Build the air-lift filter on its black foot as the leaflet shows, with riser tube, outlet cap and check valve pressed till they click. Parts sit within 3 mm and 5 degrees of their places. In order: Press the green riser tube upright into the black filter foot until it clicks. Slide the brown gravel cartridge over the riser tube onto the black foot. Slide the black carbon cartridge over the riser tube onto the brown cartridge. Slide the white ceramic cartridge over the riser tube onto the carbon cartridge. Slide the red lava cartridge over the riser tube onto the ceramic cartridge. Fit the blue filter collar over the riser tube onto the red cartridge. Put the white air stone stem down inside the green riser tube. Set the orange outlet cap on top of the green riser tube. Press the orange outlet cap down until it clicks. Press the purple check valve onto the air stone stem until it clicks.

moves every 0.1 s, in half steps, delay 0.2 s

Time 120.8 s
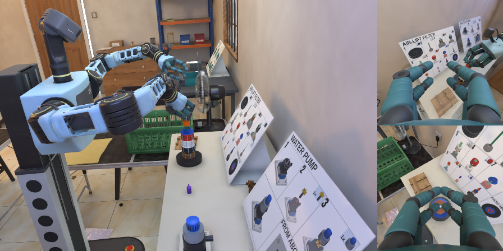C523 R492605528539574555582500443000t519496631i519508631m481511631r481492631e455562423 L487575578570541441435500424026t518521631i519479631m481479631r481521631e378569634

R498500499
R498498499
Rt500503498
hold
hold
Ri500496498
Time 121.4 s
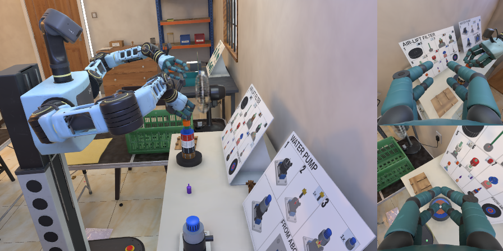C523 R492605528539574555582500442000t519495631i519508631m481510631r481492631e455561423 L487575578570541441435500424026t518521631i519479631m481479631r481521631e378569634

R498500496
R498502496t500503499
R499504497t500501499i500497498m500496498r500504498
Rt500494500i500504499m500501499r500498499
R499504497t500486500i500510500m500507500r500491500
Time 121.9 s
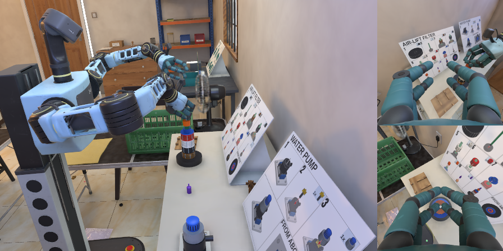C523 R492605528539574555582500443000t519495631i519508631m481510631r481492631e455562423 L487575578570541441435500424026t518521631i519479631m481479631r481521631e378569634

Rt500485500i500512500m500509500r500489500
Ri500509501m500510501r500489501
Rt500496500m500509501r500490501
Rm500504500r500491501
Rt500501500m500501500r500497500
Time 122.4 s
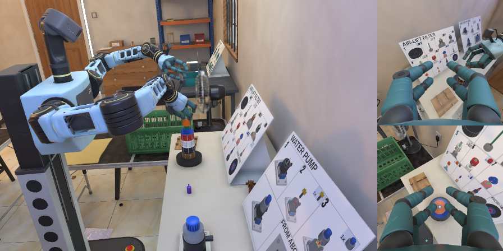C523 R493605528539574555582500442024t519480631i519520631m481519631r481482631e455562423 L487575578570541441435500424026t518521631i519479631m481479631r481521631e378569634

Ri500499500m500499500r500501500
Rt500501500
Rr500502500
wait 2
R489478487
R482460471500502500500
R479460437496506502500e473482452
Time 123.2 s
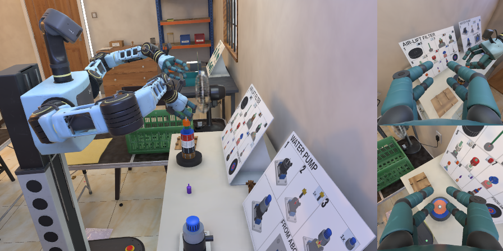C523 R492605528539574555582500443022t519481631i519519631m481519631r481481631e455562422 L487575578570541441435500424026t518521631i519479631m481479631r481521631e378569634

R479482405492512507500t500501500i500499500e462486434
R486518385488518509500t500504499i500492498m500492498r500508498
R493552380486522513500t500503500i500498500m500497500r500503500
R499576382483524513500t500506498i500490496m500490497r500510497
R504590385484524516500t500499501i500501501m500501501r500498501
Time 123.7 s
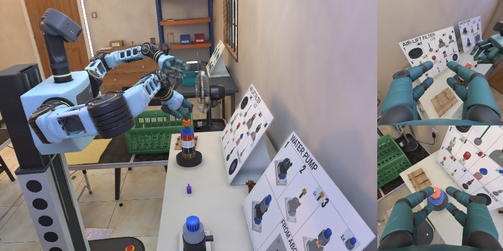C523 R489602514540577550578500437017t519483630i519516631m481516630r481484630e448560410 L487575578570541441435500424026t518521631i519479631m481479631r481521631e378569634

R506596386483526518500t500499501i500502501r500498501
R507598388483526518500e468530456
R505596387483526518500e465526457
R506594386483526518500e467526462
R509594389484524519500i500501500e469530466
